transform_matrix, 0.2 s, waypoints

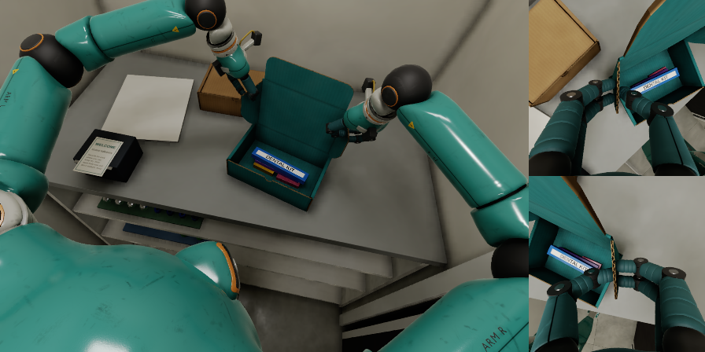R 573 -133 183, 32 23 -92, 47 -88 -6, 0, tips 0 -9 129, 12 6 130, -12 6 130. L 568 124 202, 30 -25 -92, -51 -86 7, 2, tips 0 10 145, 12 -10 146, -12 -9 146. Base. Camera 71 -125 667, 52 19 -83, 44 -89 7
right matrix: 0.825 0.465 0.322 0.573 0.407 -0.883 0.234 -0.133 0.393 -0.062 -0.917 0.183; gripper: 0.000; thumb: 0.000 -0.009 0.129; index: 0.012 0.006 0.130; middle: -0.012 0.006 0.130
left matrix: 0.810 -0.506 0.297 0.568 -0.446 -0.860 -0.250 0.124 0.382 0.070 -0.922 0.202; gripper: 0.002; thumb: 0.000 0.010 0.145; index: 0.012 -0.010 0.146; middle: -0.012 -0.009 0.146
base: 0.000 0.000 0.000

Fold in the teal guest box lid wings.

right matrix: 0.825 0.466 0.321 0.573 0.406 -0.883 0.237 -0.133 0.393 -0.065 -0.917 0.183; thumb: 0.000 0.007 0.117; index: 0.012 -0.007 0.122; middle: -0.012 -0.008 0.121
left matrix: 0.853 -0.448 0.267 0.562 -0.384 -0.886 -0.261 0.134 0.354 0.120 -0.928 0.222; gripper: 0.012; thumb: 0.000 0.018 0.145; index: 0.012 -0.018 0.146; middle: -0.012 -0.017 0.146
